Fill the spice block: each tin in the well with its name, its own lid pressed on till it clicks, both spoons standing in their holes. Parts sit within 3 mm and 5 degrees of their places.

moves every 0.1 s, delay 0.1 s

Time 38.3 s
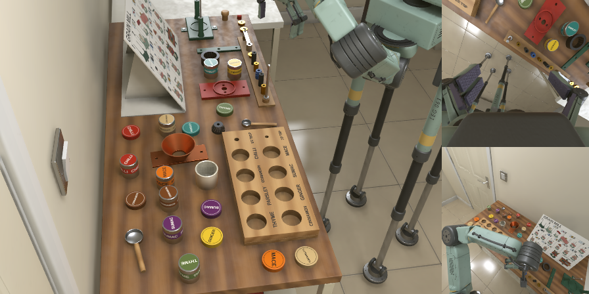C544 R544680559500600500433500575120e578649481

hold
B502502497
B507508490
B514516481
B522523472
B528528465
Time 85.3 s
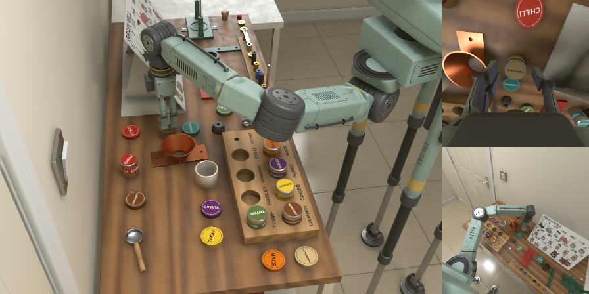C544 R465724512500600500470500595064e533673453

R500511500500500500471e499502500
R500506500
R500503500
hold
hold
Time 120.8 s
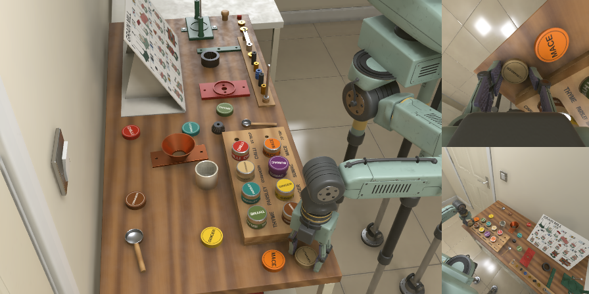C544 R551734407500600500415500553051e639682426

hold
hold
hold
R500491500
R499481501
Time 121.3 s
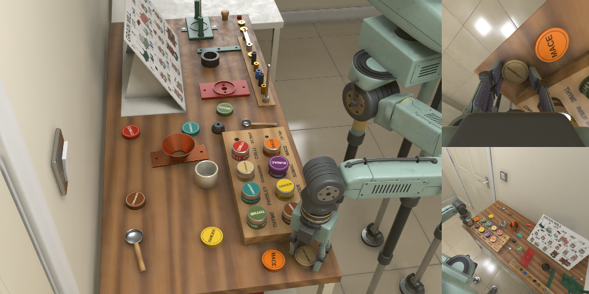C544 R551734407500600500415500553050e639682426

R496471506501500501500
R491464512e494482502
R485462522501500502500e489478502
R479464530502500502500e487479501
R476470535502500503500
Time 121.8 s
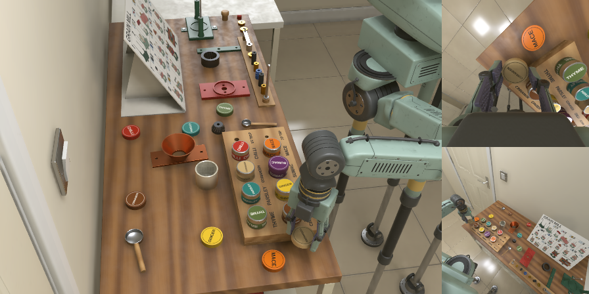C544 R546716414498600501415497553050e634672427

R474476538503500503500
R472481541503501504500e480489497
R470484543503501504500e479488498
R470489543503500504500e477489498
R470495544503500504500e475493496
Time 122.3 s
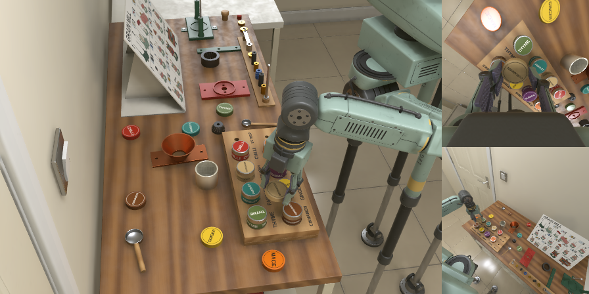C544 R531705436492600505416490553050e623665425

R471502543502500503500e469507490
R473508539502500503500e468511490
R479517530
R487521518
R494520509501500501500
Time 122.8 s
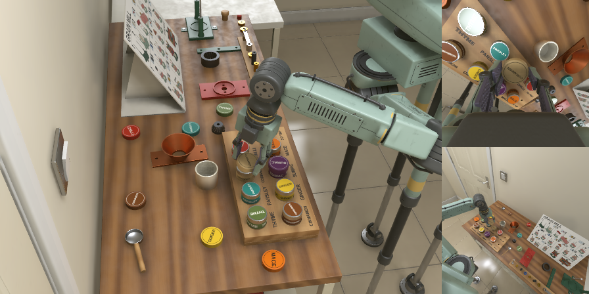C544 R518709456488599508417485553050e609668422

R498515503
R500507499500500501500
hold
hold
hold
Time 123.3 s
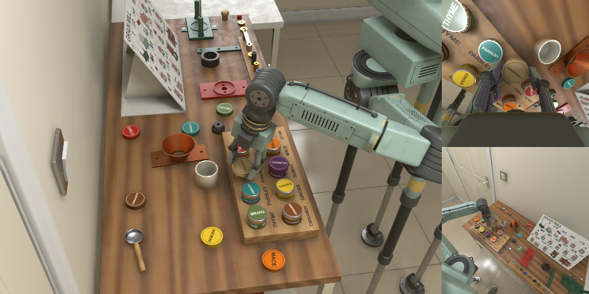C544 R517714458486599509417484553050e609670421

R504503506
R507506511500500499500
R507506511
R505505508
R503504505
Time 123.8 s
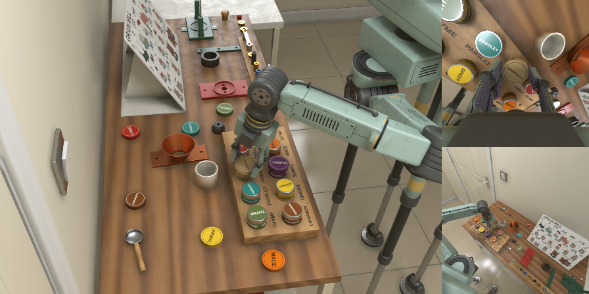C544 R519716461487599508417485553050e610670421

R501504502
R500503500
R499503500
R498502500
R497501501499500500500
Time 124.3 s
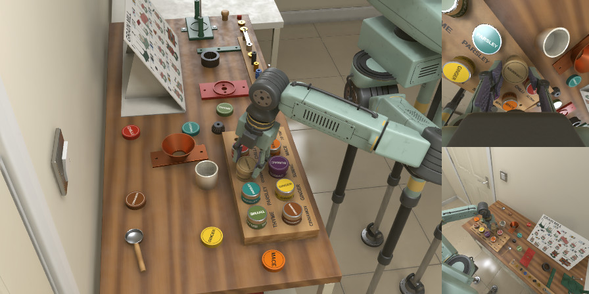C544 R520718462487599509417485553050e610671421

R498501501498500497500
R498502501496499494500e482493501
R498503501495500492500e477496500
R499503501495500493500e477498501
R500502500496500495500
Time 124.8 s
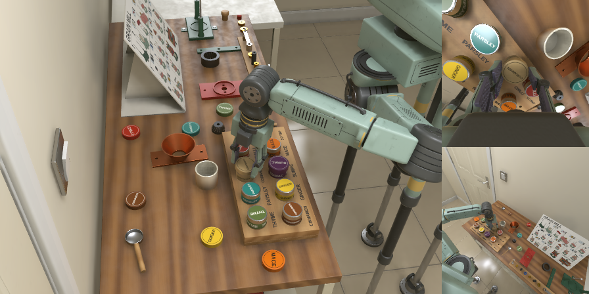C544 R519719463496600503416495554050e601669421

R500502500498500497500
hold
hold
hold
R500503500
R500506500
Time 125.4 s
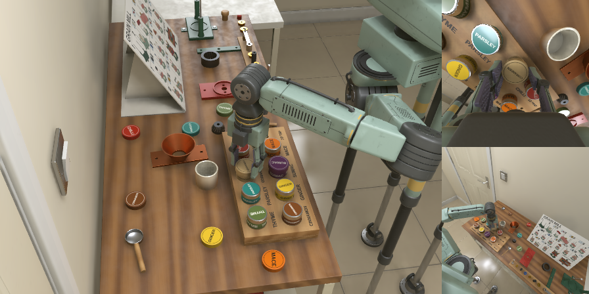C544 R519720463500600500415500553050e599668421

R500508500
R500510500
hold
hold
hold
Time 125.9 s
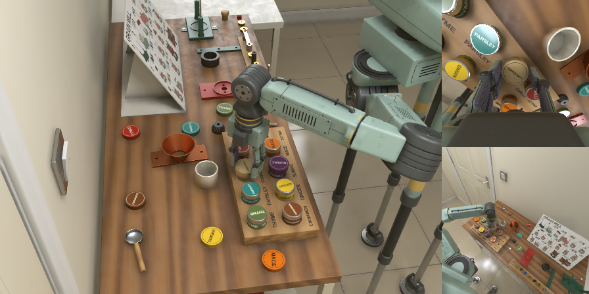C544 R519720463500600500415500553050e599669421

R500509499
R500510499
hold
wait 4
R500505500
R500501500500500499510
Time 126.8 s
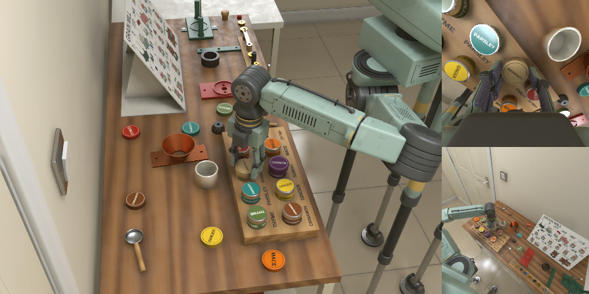C544 R519721463500600500415500553050e599669421

hold
hold
hold
R500498500
R500494500
